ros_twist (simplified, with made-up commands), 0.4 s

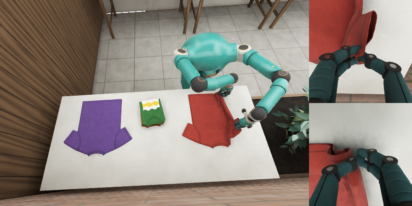R 308 117 823, 1 6 -100, 1 100 6, 0, tips 0 -1 141, 12 2 145, -12 1 145. L 609 128 912, 2 1 -100, 1 100 1, 0, tips 0 3 141, 12 -7 144, -12 -7 144. Base. Camera 888 -434 1963, -43 -1 -90, 6 100 -4

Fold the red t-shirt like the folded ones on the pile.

right_twist: {linear: {x: -0.001, y: 0.009, z: -0.016}, angular: {x: -0.09, y: 0.00, z: 0.00}}
right_gripper: {position: 0.000}
right_thumb: {thumb_x: 0.000, thumb_y: 0.069, thumb_z: -0.046}
right_index: {index_x: 0.000, index_y: -0.059, index_z: -0.035}
right_middle: {middle_x: 0.000, middle_y: -0.061, middle_z: -0.036}
left_twist: {linear: {x: 0.001, y: 0.044, z: -0.041}, angular: {x: -0.05, y: 0.01, z: 0.00}}
left_gripper: {position: 0.000}
left_thumb: {thumb_x: 0.000, thumb_y: 0.000, thumb_z: 0.000}
left_index: {index_x: 0.000, index_y: 0.000, index_z: 0.000}
left_middle: {middle_x: 0.000, middle_y: 0.000, middle_z: 0.000}
cmd_vel: {linear: {x: 0.000, y: 0.000}, angular: {z: 0.000}}
